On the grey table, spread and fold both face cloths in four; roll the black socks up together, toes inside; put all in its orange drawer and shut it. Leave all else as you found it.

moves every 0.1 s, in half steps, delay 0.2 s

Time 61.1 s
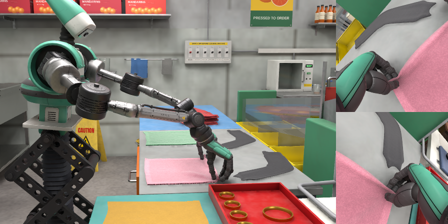C510 R546606538494600500599506510006t515534625i521555626m504555625r487553622l472551610e447538511 L541607596493600501401493514005t515466625i521446626m504446626r487450622l472449609e460539657

Ri500493498m500495500r500495500 L500506500i500506499m500506500
Rm500494500 Lt500495499i500503499m500501499
Rt501511498m500498499 Lt501480494i499509496m501504497
R498506498t503526491i498489495m501495496 Lt503466486i498516493m501508495
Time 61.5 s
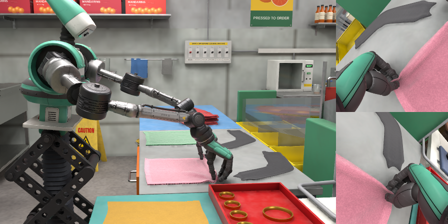C510 R546606539494600500599506510003t515532625i522550625m504550626r487548622l473549610e447538511 L541607596493600501401493514002t516468625i521450625m504450626r487453622l472451609e460539657

Rt505539482i497482491m501491494 L500508502t505456478i498520489m501511494
R500508498t506541478i497479489m501489493
Rt506540479m501489494 Li497521489
Li498523488
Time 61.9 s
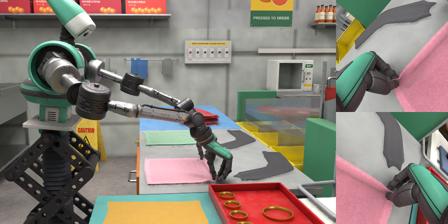C510 R546606538493600500599507510000t514536624i522550625m504550625r487547622l473549610e447538511 L541607596493600501401493514000t516464625i521450626m503451624r487453622l472451609e460539657

Ri497478489 Lm503510495
Rm500488494
hold
R494496498500502500500 L496496500500498498500
R482474497500502498500 L484474501500494498500
